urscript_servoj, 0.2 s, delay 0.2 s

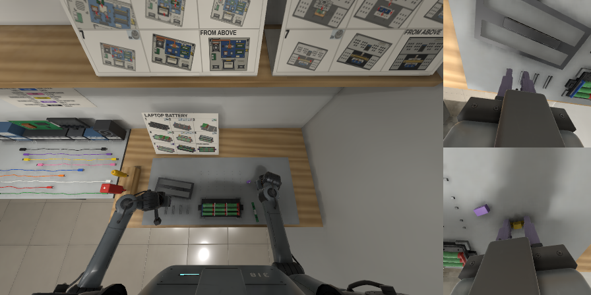R joints -14 -5 0 91 21 -76 -36, 325 -237 25, 0 0 -100, 26 -96 0, 30. L joints -25 28 -1 107 -66 -63 78, 230 305 75, 0 0 -100, 1 -100 0, 22. Torso joints 640. Base. Head 0 69. Camera 216 0 948, 36 0 -93, 0 -100 0
servoj([-0.2505, -0.0934, -0.0052, 1.5872, 0.3623, -1.3195, -0.6363]) # right
rq_move(175) # right
servoj([-0.4313, 0.4814, -0.0219, 1.8612, -1.1590, -1.1058, 1.3599]) # left
rq_move(196) # left
set_torso([0.640])
set_base([0.000, 0.000, 0.0000])
set_head([0.0016, 1.2005])

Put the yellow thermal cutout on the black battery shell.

servoj([-0.2535, -0.0947, -0.0054, 1.5889, 0.3633, -1.3169, -0.6381]) # right
rq_move(255) # right
set_base([0.000, 0.000, 0.0001])
set_head([0.0003, 1.2001])
